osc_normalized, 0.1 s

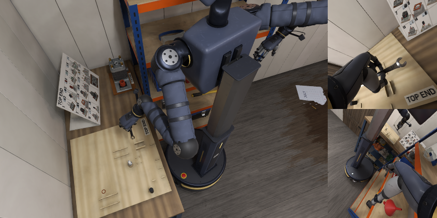R 16 -467 242, 0 0 -100, 13 99 0, 96, tips 15 -12 123, 21 106 124, 4 106 125, -13 107 122, -28 104 102. L 156 425 150, 0 2 -100, -26 -96 -2, 2, tips 18 -33 107, 19 -55 108, 6 -45 63, -10 -43 56, -22 -42 51. Base. Camera -416 558 1135, 47 -30 -83, -58 -81 -4

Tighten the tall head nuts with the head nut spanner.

[0.000, 0.000, 0.000, 0.000, 0.000, 0.000, -1.00, 0.000, 0.000, 0.000, 0.000, 0.000, 0.000, 0.000, 0.000, 0.000, 0.000, 0.000, 0.000, 0.000, 0.000, 0.000, 0.082, 0.009, -0.034, -0.008, -0.002, -0.056, 1.00, 0.000, 0.000, 0.000, 0.000, 0.000, 0.000, 0.000, 0.000, 0.000, 0.000, 0.000, 0.000, 0.000, 0.000, 0.000, 0.000, 0.000, 0.000]
